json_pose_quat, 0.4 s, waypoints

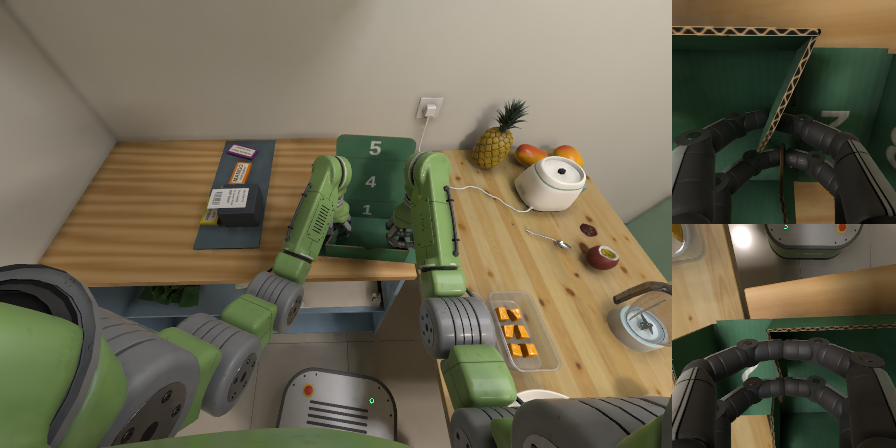R 512 -125 67, -11 -1 -99, -4 100 -1, 0, tips 19 -5 129, 18 5 129, -18 5 129, -18 -5 129. L 548 82 23, 0 0 -100, -4 100 0, 0, tips 18 -6 137, 18 -20 141, -18 -7 136, -18 7 136. Base. Head 8 56. Camera 104 10 728, 56 8 -83, 14 -99 0
{"right": {"position": [0.512, -0.125, 0.067], "rotation": [0.053, 0.018, -0.998, 0.004], "gripper": 0.000, "thumb": [0.019, -0.005, 0.129], "index": [0.018, 0.005, 0.129], "middle": [-0.018, 0.005, 0.129], "ring": [-0.018, -0.005, 0.129]}, "left": {"position": [0.548, 0.082, 0.023], "rotation": [0.001, -0.018, 1.000, -0.002], "gripper": 0.000, "thumb": [0.018, -0.006, 0.137], "index": [0.018, -0.020, 0.141], "middle": [-0.018, -0.007, 0.136], "ring": [-0.018, 0.007, 0.136]}, "base": [0.000, 0.000, 0.000], "head": [0.139, 0.974]}

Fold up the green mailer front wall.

{"right": {"position": [0.512, -0.125, 0.066], "rotation": [0.054, 0.017, -0.998, 0.004], "thumb": [0.018, -0.005, 0.125], "index": [0.018, 0.001, 0.123], "middle": [-0.018, 0.000, 0.123], "ring": [-0.018, 0.000, 0.123]}, "left": {"position": [0.548, 0.081, 0.016], "rotation": [0.005, -0.023, 1.000, -0.001], "thumb": [0.019, -0.023, 0.122], "index": [0.018, -0.002, 0.135], "middle": [-0.018, 0.004, 0.130], "ring": [-0.018, -0.003, 0.130]}}
